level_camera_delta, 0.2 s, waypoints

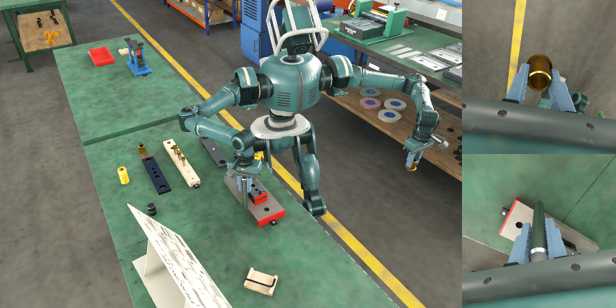R 15 888 966, 0 100 0, -95 0 31, 20. L 698 946 1149, 0 100 0, -89 0 -45, 29. Base. Camera 1067, -2 61 80, 100 4 0

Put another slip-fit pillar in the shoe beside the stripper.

R500499500500500500480 L500499500500500500472 B497498529
